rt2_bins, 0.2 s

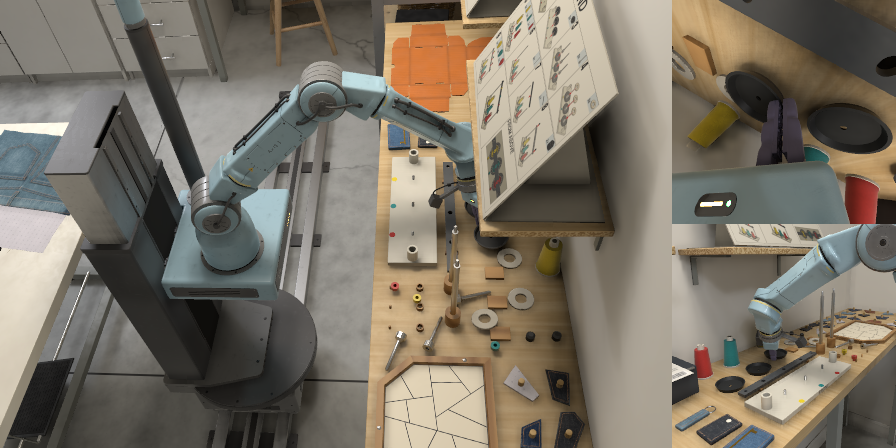R 681 -18 29, 23 -39 -89, -45 77 -45, 2. Base. Camera 535 -960 1169, -13 63 -77, 99 8 -10

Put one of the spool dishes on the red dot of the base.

0 122 128 135 128 128 126 255 128 128 128
